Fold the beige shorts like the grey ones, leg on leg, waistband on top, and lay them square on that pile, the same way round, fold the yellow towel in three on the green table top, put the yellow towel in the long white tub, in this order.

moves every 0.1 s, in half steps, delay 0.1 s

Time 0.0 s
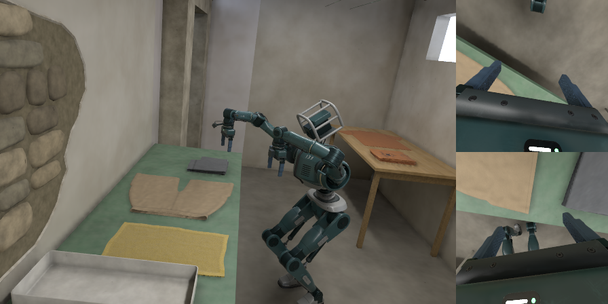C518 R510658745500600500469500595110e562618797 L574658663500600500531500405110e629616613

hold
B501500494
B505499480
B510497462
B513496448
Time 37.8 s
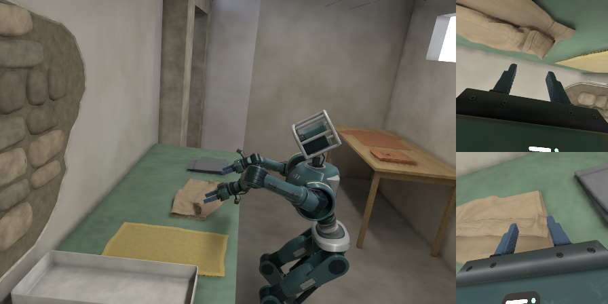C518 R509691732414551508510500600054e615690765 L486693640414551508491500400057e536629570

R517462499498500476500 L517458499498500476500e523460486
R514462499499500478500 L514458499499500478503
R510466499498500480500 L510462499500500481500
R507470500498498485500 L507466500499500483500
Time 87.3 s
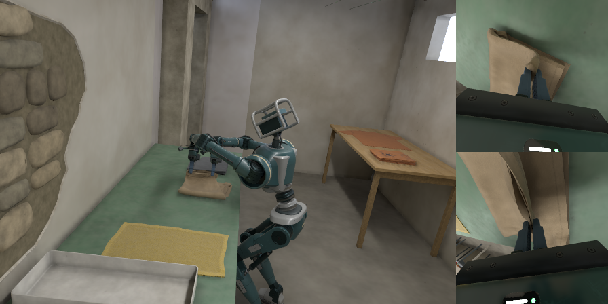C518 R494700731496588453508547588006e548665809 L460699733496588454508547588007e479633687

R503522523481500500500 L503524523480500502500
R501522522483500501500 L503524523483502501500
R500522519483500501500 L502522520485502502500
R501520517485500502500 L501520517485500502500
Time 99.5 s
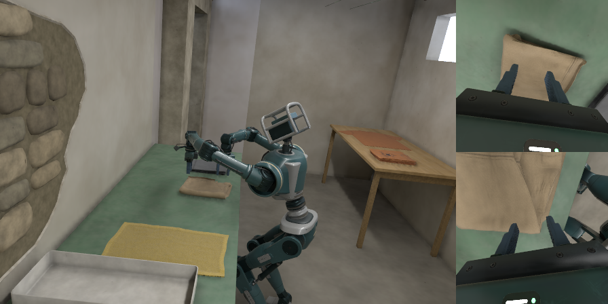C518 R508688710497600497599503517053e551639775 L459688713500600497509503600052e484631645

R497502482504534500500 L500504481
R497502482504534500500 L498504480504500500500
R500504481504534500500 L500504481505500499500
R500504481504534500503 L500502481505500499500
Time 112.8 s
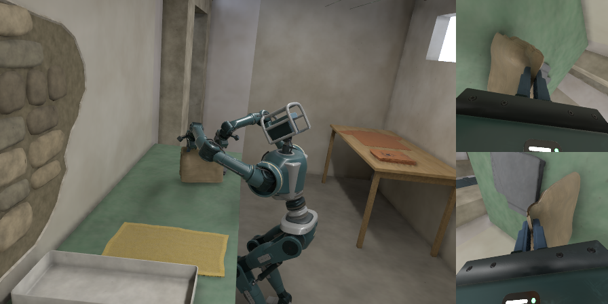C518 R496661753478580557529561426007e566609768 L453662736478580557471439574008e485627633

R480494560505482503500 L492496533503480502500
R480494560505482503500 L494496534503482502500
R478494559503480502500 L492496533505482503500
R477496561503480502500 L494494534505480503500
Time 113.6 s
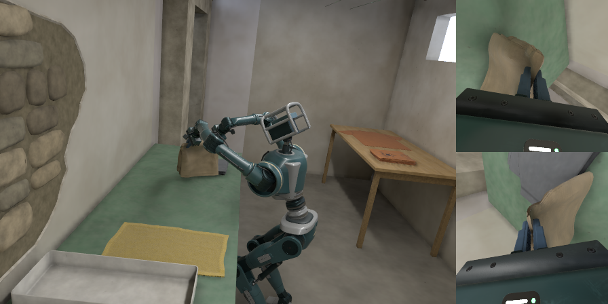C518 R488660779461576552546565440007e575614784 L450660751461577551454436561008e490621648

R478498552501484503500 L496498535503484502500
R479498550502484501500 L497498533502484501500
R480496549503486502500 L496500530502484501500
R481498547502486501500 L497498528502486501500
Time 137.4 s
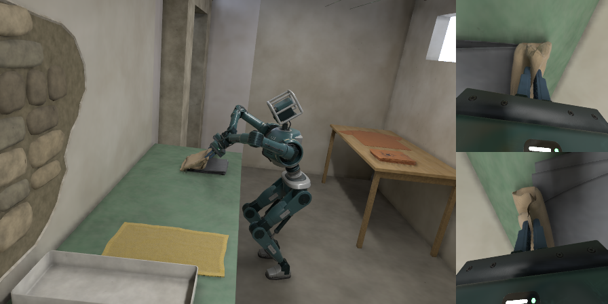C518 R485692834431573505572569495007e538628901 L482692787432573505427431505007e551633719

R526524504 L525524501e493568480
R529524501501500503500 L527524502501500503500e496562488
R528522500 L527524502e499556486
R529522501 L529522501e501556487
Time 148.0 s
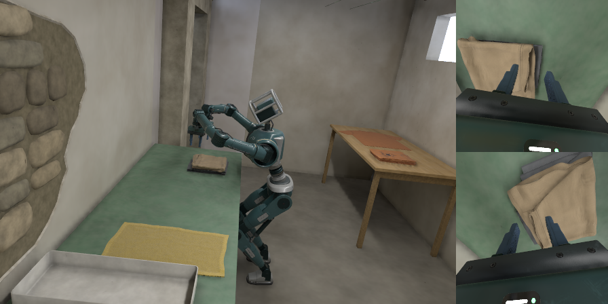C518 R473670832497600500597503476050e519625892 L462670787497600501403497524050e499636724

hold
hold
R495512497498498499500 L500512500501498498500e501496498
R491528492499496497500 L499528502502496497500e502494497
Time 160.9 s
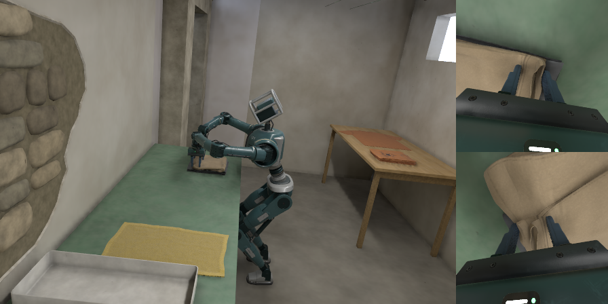C518 R467707824493600496599506491052e511641890 L465707789504600505400503509040e497652719

L500496500501498514500
hold
L500500500500500500500
L500500500
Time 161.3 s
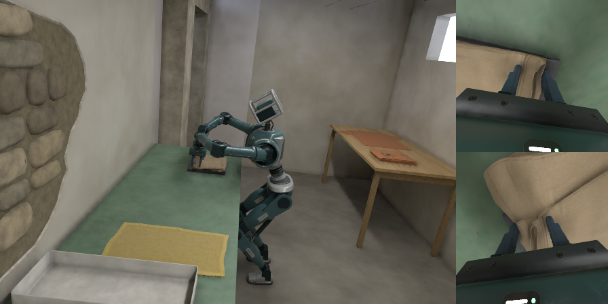C518 R467707824493600496599506491052e511641890 L465707789495600506401494508040e498651717

hold
R500500500500500500493 L500502500500500500494
R504500500 L503500499
R507500500500500500490 L505500499500500500494
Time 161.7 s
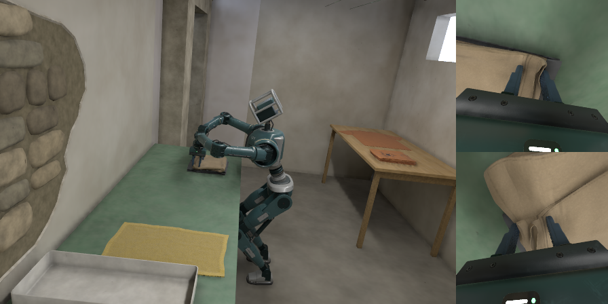C518 R468707824493600496599506491048e511641890 L465707789495600506401494509034e498651717

R507500500499500502492 L505500499
R507500500500500500490 L507500500500500500494
R509500501 L507500500
R510500499500500500490 L507500500500500500495
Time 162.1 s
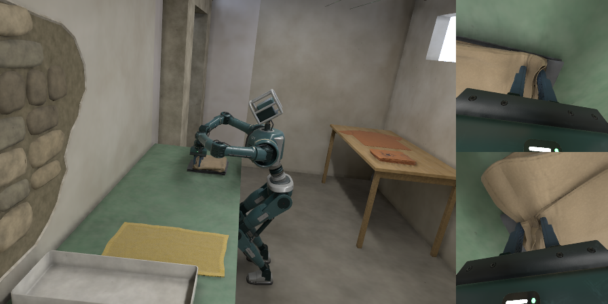C518 R469707824493600496599507491032e511641891 L467707789495600506401494509023e498651716

R509500501 L507500500
R509500501500500500490 L507500500500500500494
R510500499 L505500499
R510500499500500500494 L505500499500500500495
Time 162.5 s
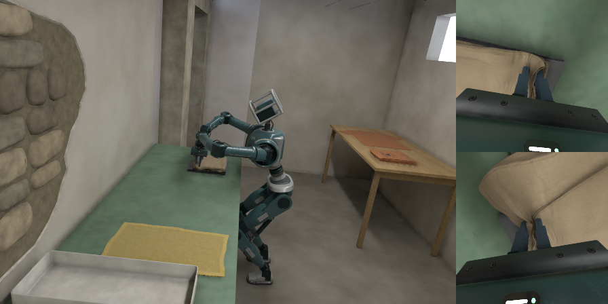C518 R471707824493600495599507491014e512641891 L468707789495600506401494509014e499651715

R507500500 L507500500
R507502500 L507500500
hold
L500500500500500500496
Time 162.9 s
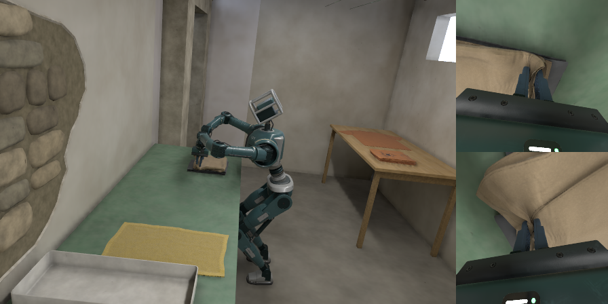C518 R473707824493600495599507491009e512641892 L469706788495600506401494509012e499651715

L500502500
R502500501500500500495 L500502500498500499490
R502500501500500500495
L500500500500500500495
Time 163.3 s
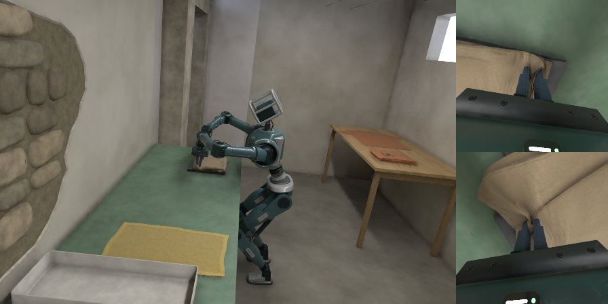C518 R473707824492600495599507491007e512641892 L469706788495600505401494509011e499651715

L500500500500500500495
L500500500500500500495
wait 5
R504494500501500498500 L505494499501500498500
R507488500 L508488498
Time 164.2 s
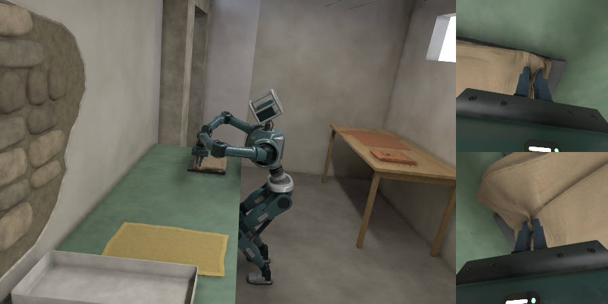C518 R473707824493600495599507491007e512641892 L469706788495600506401494509011e499651715

R510482499501500498500 L510482499499500497500
R512478500500500496500 L510480499
R513476498 L510478499
R511478497 L510478499501500498500
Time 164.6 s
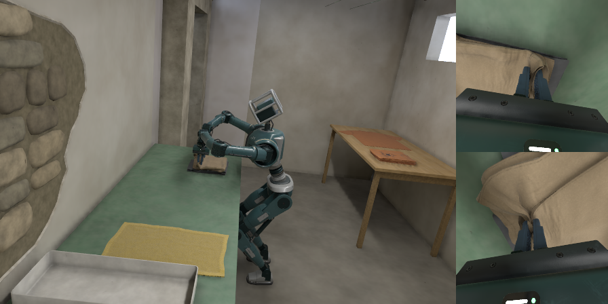C518 R475703824495600496599505491007e513639892 L472702788496600506400496509011e499649714

R510482499501500498500 L509480501
R507484500500500496500 L507484500499500497500
R504490500
L502498501
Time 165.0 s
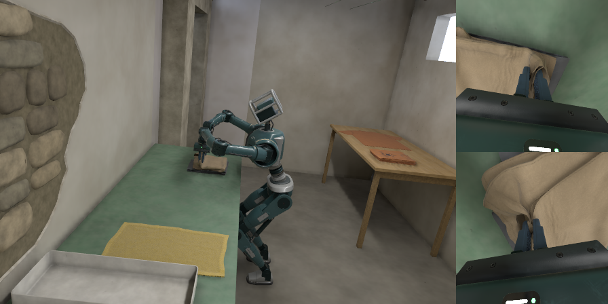C518 R477699823496600496600503491007e513637892 L473698788497600506400497509011e500647714

hold
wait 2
R496508500 L496508500
R488518500499500497500 L491518499
R486526501 L487524502499502497500
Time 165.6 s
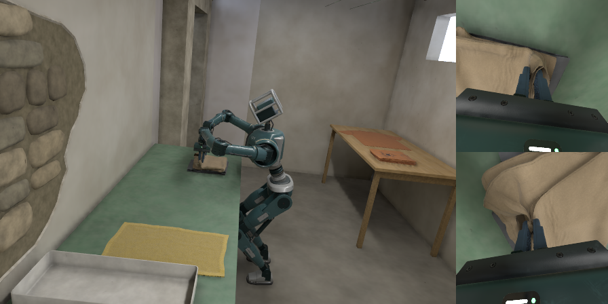C518 R477699823497600496600503491007e513637892 L473699788497600506400497509011e500647714

R485526502499500497500 L485526502
R486524501499500497500 L486526501499500497500
R488522500 L488522500499500497500
R493514500498500499500 L495512501
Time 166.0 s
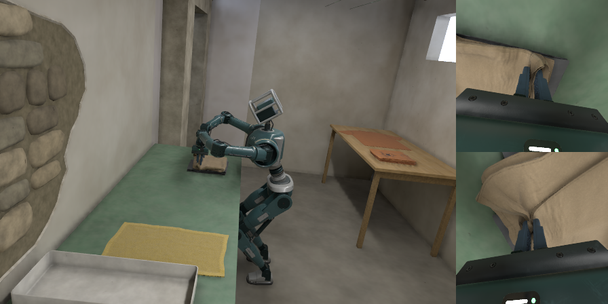C518 R474704824499600495600501491007e512641891 L470704788499600505400499509011e499650716

hold
hold
hold
R496500500501500498517 L496500500501500498513
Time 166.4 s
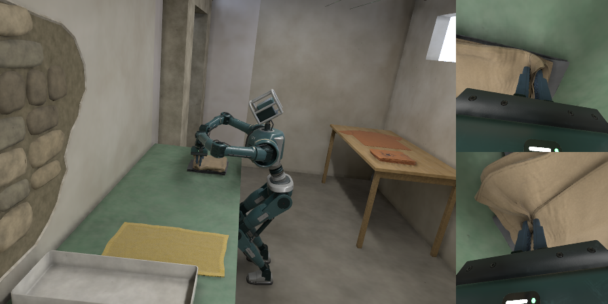C518 R473706824499600494600500491007e511642891 L469706789500600505400500510011e498651716

R493500500 L491502499
R493502500 L493502500
L496500500
R497498501 L498498499500498500500
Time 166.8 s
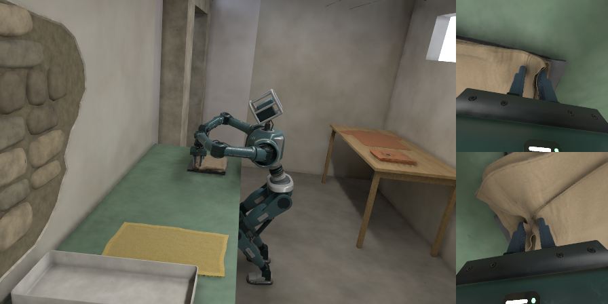C518 R472706824500600495600500491024e511642890 L468706789501600505400500510024e498651717

hold
R500496500 L500496500
R500496500 L500494500
R500492500 L500492500
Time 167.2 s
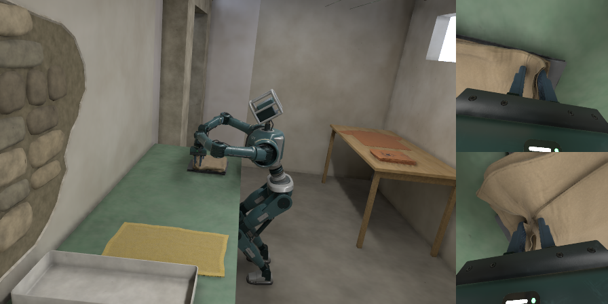C518 R471706824500600495600500491024e511642890 L468706788501600505400500509024e498651717

R502490501 L500490500
R502488501e502486497 L502486501
R502488501 L502486501
L501490498
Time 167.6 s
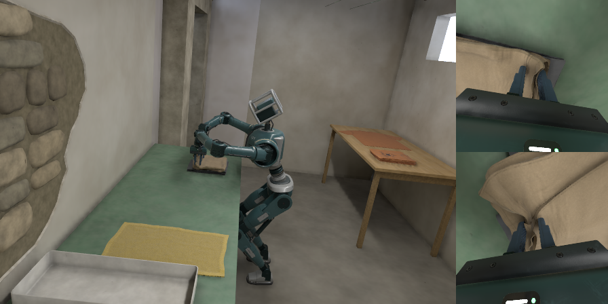C518 R472704824500600495600500491024e511640890 L468703789501600506400500509024e498650717

hold
L500500500
hold
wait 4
R500500500500498500490 L500500500500500500490
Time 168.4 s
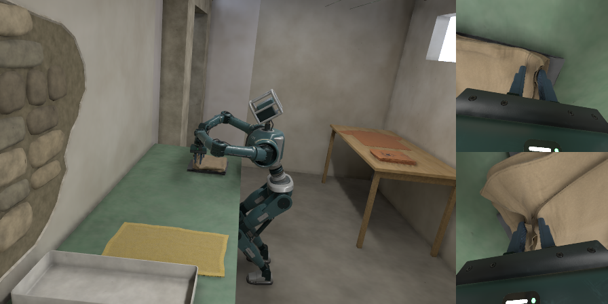C518 R472703824500600495600500491024e511640890 L468702788501600505400500509024e498650717

hold
hold
hold
R500500500500500500493 L500500500500500500493
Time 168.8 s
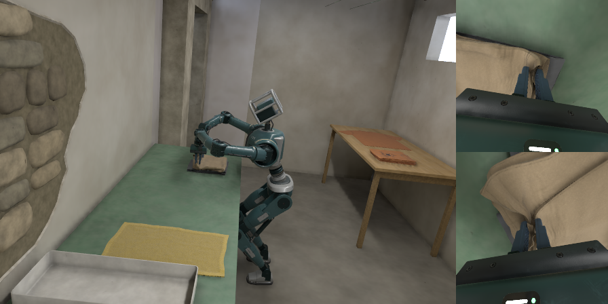C518 R472703824500600495600500492014e511640890 L468702788501600505400500509014e498650717

R500500500500500500493 L500500500500500500493
hold
L500500500500500500495
hold
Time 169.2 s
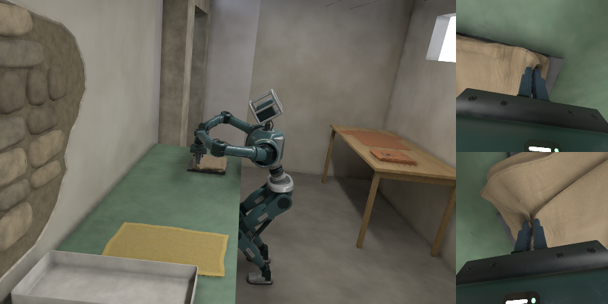C518 R472703824500600495600500492007e511640890 L468702788501600505400500509004e498650717

hold
hold
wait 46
R505492499 L507492500
R513484498500502500500 L514484499
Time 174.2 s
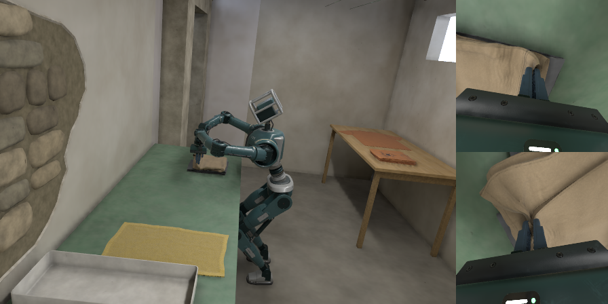C518 R472703824500600495600500492007e511640890 L468702788501600505400500509003e498650717

R520476498 L520478498
R522472499 L522474499
R523472497 L522472499
R523472497 L522474499
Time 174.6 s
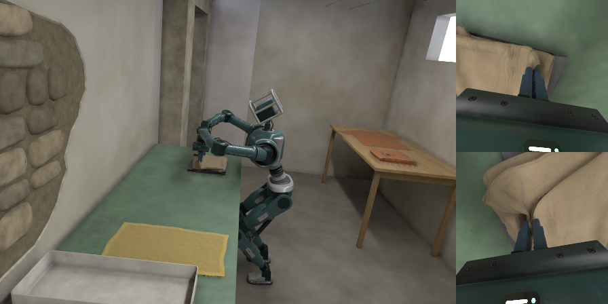C518 R476698824500600495600500491007e513637891 L472697788501600506400500509003e499647715

R520476498 L520478498
R514480499 L517480499
R509490501 L509488501
R503496499
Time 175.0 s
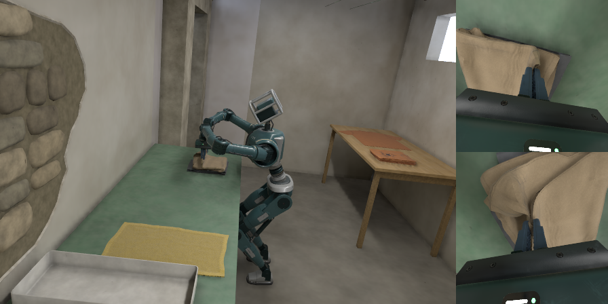C518 R479693823500600495600500491007e514635892 L476692788501600505400500509003e500645714

hold
R500500500502500501500
R500500500
hold
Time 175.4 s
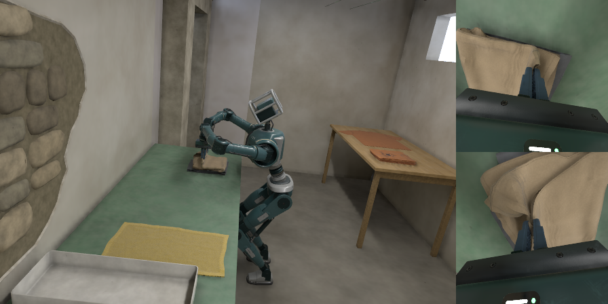C518 R480693823499600495600500491007e514634892 L476692788501600505400500509003e500645714

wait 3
R502498501 L501500498
R507494500 L508494498
R514486499 L514486499
R519482500 L519482500499502502500
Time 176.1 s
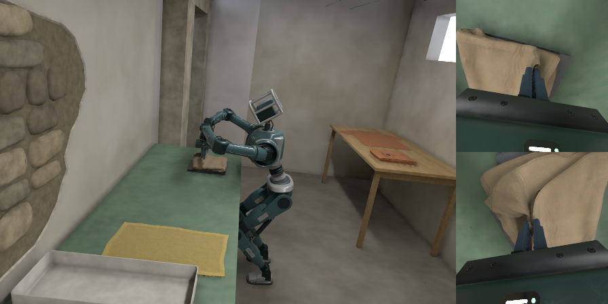C518 R480692823499600495600500491007e515634892 L477692788501600505400500509003e500645714

R522480499 L522480499
R524478498 L524478498
R527476498 L525476497
R527476498 L527476498
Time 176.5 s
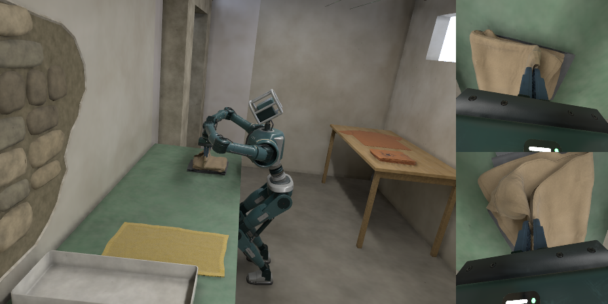C518 R485688823499600495600500491007e516632894 L482688787500600505400500510003e501642713

R529474499 L529474499
R529472499 L530472497
R532470498 L532470498
R533468496 L532468498e510476495
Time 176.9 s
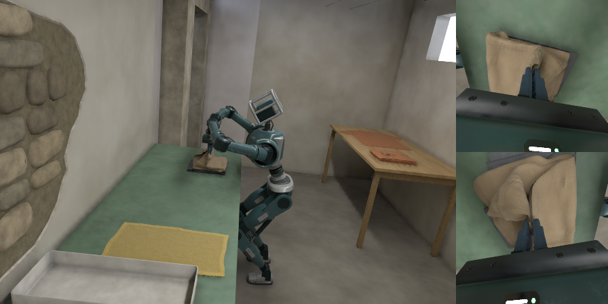C518 R491683822499600495600500491007e518629895 L488682787500600505400500510003e503639711

R533468499 L534468497e515464495
R533466499 L533468496e520454493
R534466497 L533466496e523452493
R534466497 L533466499e524454496
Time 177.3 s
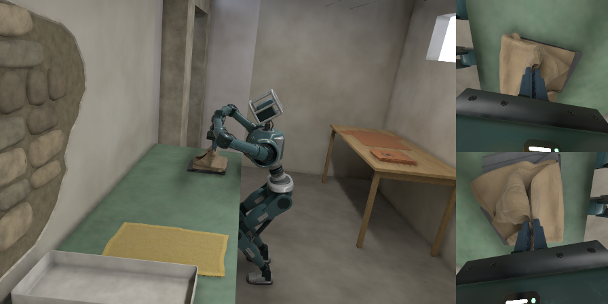C518 R498676822499600495600500491007e521625896 L495675786500600505400499510003e506632710

R532466498 L533466499e521464496
R532466498 L534466497e522464495
R533466496 L533464496e526458495
R533464496 L532466498e533454496
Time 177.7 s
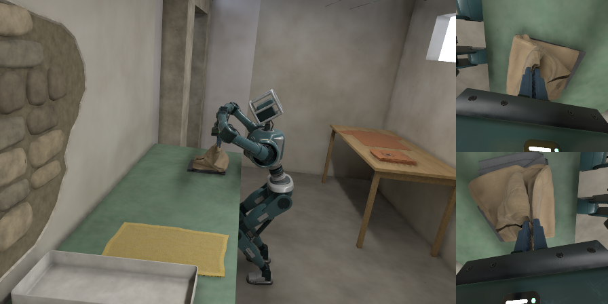C518 R505668821499600495600500491007e524621896 L502668785500600505400499510003e510623709

R532466498499502502500 L532466498501500503500e535454496
R531466500500502504500 L530466497501500505500e538456495
R529468499501500505500 L529466499501500505500e540458496
R527468498 L529468499500500504500e540460499
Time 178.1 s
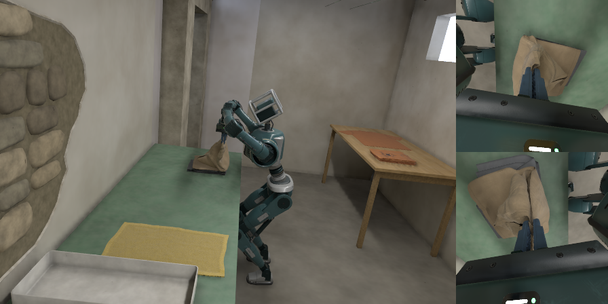C518 R511661820497600495599502490007e527617896 L508661785498600505400497510003e518613707

R525468497501500503500 L527470498500500504500e540462499
R525470497500500504500 L524472498500500504500e542464497
R524472498500500504500 L523472497e540468499
R522474499501500503500 L520474498501500503500e532476498
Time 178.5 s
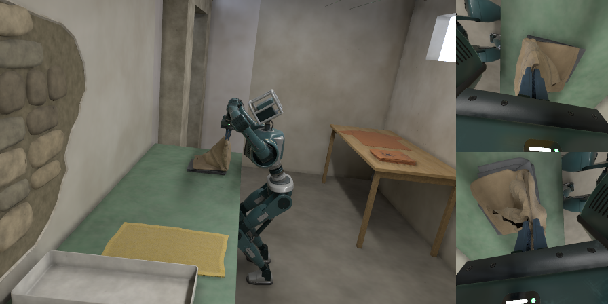C518 R517654819494600495599505490007e530613895 L514654784495600505401494509003e527605707

R519476500501500503500 L519476500501500503500
R517480499501500503500 L517478499501500503500
R514482499 L514482499501500503500
R508488498 L508490498501500503500
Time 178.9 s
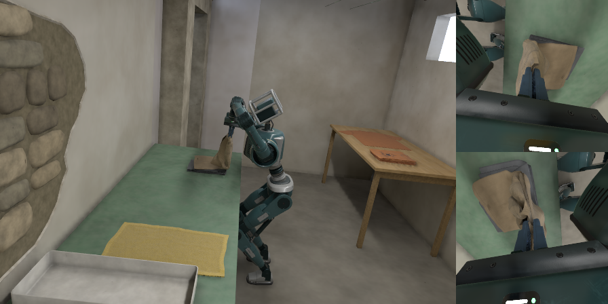C518 R521649819492600496599508490007e532610895 L518649784493600506401492509003e532601706

L503496499
hold
R499500502499500502500
hold
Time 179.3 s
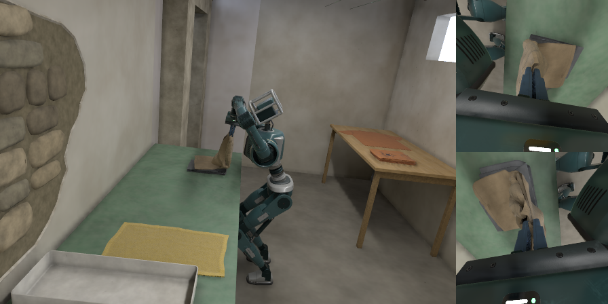C518 R522648819492600496599508490007e533609894 L520648784492599506401491509003e533601706

hold
hold
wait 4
R504494498503500499500 L500500500503500499500
R507488497507500500500e507482485 L503498499504500500500
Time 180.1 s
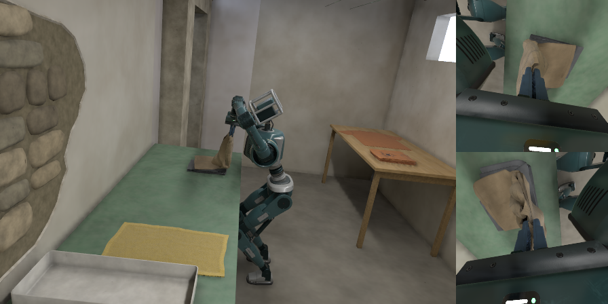C518 R522648819491600496599508490007e533609895 L520648784492599506401491509003e533601706

R509482496510500499500 L504496498507500500500
R512482496510500499500 L504494498509500501500
R512480496510500499500 L504496498510500499500
R510480495512500500500 L504496498510498499500
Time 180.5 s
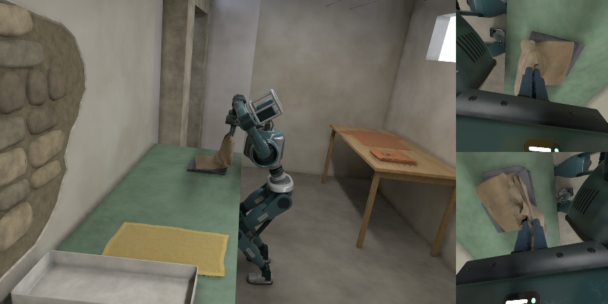C518 R524645818492600502599508491007e534606891 L520647783492599512401491509003e533602703

R510478495512500500500 L504496498510498499500
R512480496510500499500 L501494498510500499500
R509484496510500499500 L501496498509500501500
R507486497507500500500 L503496499507500500500
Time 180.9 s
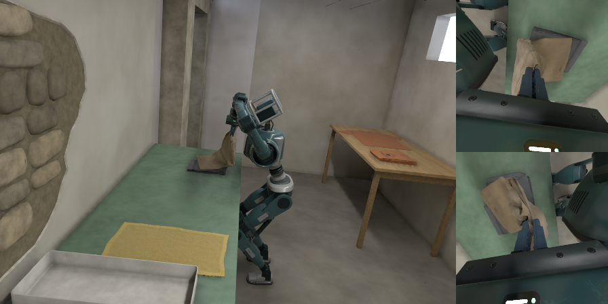C518 R527640817493599510599508492007e535602886 L521646783493598519401492507003e534604699

R504492498504500500500 L503498499
hold
hold
hold
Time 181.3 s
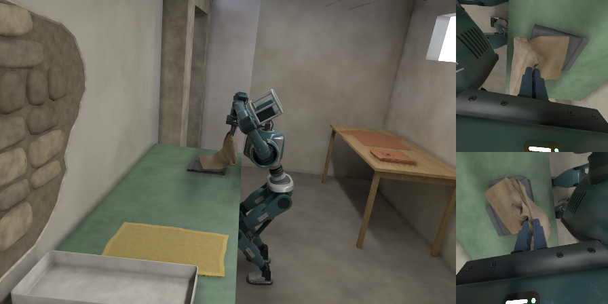C518 R527639817492599513599509492007e535600883 L521646783493597521401492507003e534606698

hold
hold
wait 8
R492492502498500503500 L493490500498500503500
R483484506495500504500 L487480502497500505500
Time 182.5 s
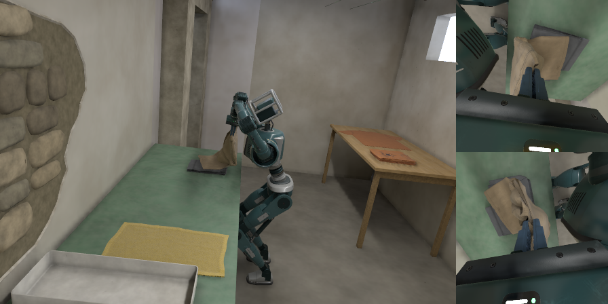C518 R527639817492599513599509492007e535600883 L521646783493598521401492507003e534606698

R477480507494500506500 L484472504496498507500
R474478505493500508500 L482470503496498507500
R471476506492500509500e509500512 L480468502493500508500
R468474507492500509500e520494514 L477466503493500508500
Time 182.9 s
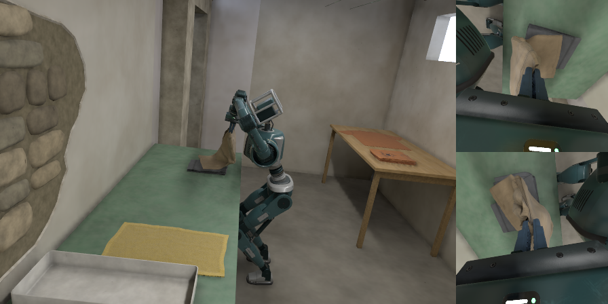C518 R523636818488599509599513492007e535601885 L518641783489598518401487507003e535603701

R467472508492500509500e525490513 L474462505494498510500
R465470507491500511500e519494511 L472462504494498510500
R464468506490500513500 L473460502491498511500
R464466506490500513500 L470460503491498511500
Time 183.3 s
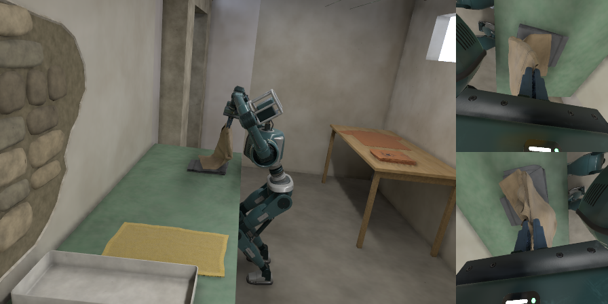C518 R516630820481598503598519491007e539600888 L512633784483598514402482507003e535600706

R463464503493500512500 L467458504493500512500
R463464503496500511500 L466456503494500510500
R461460502498500508500 L464454502497498510500
R463458503499500509500 L466454503499498509500
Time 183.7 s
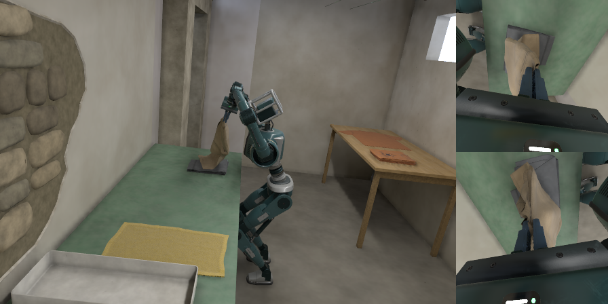C518 R507623821473596498596527489007e539600888 L505624785475597508404475508003e536596712

R464456502501500510500 L464454502501500510500
R466454503501500510500 L464454502501500510500
R464454502500502507500e506486478 L463452503501500510500
R463454503500502507500e514480476 L463452503501500510500
